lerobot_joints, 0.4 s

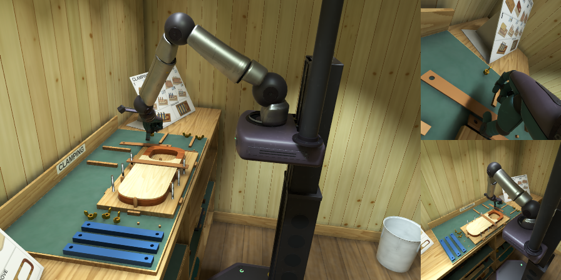R joints -2 60 -17 92 127 -35 -54, 547 -218 60, -1 -10 -100, 6 -99 10, 27, tips 16 16 108, 16 73 108, 6 43 75, -10 40 66, -21 39 60. Torso joints 838. Base. Camera 125 1067 647, 11 -91 -41, -99 -14 5
{"j1.pos": -2.3, "j2.pos": 59.8, "j3.pos": -17.3, "j4.pos": 91.6, "j5.pos": 127.1, "j6.pos": -35.0, "j7.pos": -54.1, "grip.pos": 28, "thumb_x.pos": 15.8, "thumb_y.pos": 16.4, "thumb_z.pos": 107.7, "index_x.pos": 16.5, "index_y.pos": 73.0, "index_z.pos": 107.8, "middle_x.pos": 6.0, "middle_y.pos": 43.1, "middle_z.pos": 74.8, "ring_x.pos": -9.9, "ring_y.pos": 40.5, "ring_z.pos": 66.1, "little_x.pos": -21.3, "little_y.pos": 38.9, "little_z.pos": 59.8, "t1.pos": 838.4, "forward.pos": 0.0, "left.pos": 0.0, "turn_left.pos": 0.0}

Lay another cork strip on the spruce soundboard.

{"j1.pos": 4.0, "j2.pos": 62.6, "j3.pos": -9.9, "j4.pos": 82.0, "j5.pos": 133.2, "j6.pos": -40.9, "j7.pos": -61.8, "grip.pos": 13, "thumb_x.pos": 16.7, "thumb_y.pos": 29.9, "thumb_z.pos": 103.4, "index_x.pos": 18.2, "index_y.pos": 62.0, "index_z.pos": 103.4, "middle_x.pos": 6.0, "middle_y.pos": 43.2, "middle_z.pos": 71.5, "ring_x.pos": -9.9, "ring_y.pos": 40.5, "ring_z.pos": 63.6, "little_x.pos": -21.3, "little_y.pos": 38.9, "little_z.pos": 57.4, "t1.pos": 838.4, "forward.pos": 0.0, "left.pos": 0.0, "turn_left.pos": 0.0}
